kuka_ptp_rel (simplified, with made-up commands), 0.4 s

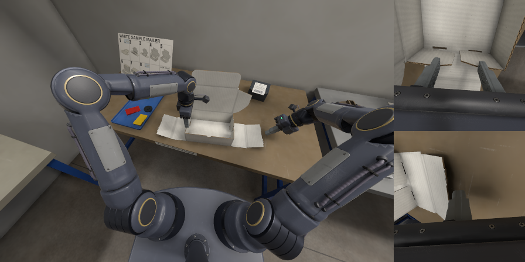R joints 25 34 -3 82 15 70 -32, 480 -333 34, 2 54 -84, -2 -84 -54, 0. L joints -2 36 26 91 -36 70 -51, 480 97 88, 0 0 -100, -100 3 0, 63. Torso joints 389. Base. Head 6 54. Camera 43 6 613, 58 6 -81, 10 -99 0

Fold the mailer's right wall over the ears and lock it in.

R: PTP_REL {A1 0.41, A2 1.03, A3 1.12, A4 2.58, A5 2.05, A6 -2.87, A7 -0.71}
R: GRIP(0.3)
L: GRIP(64.9)
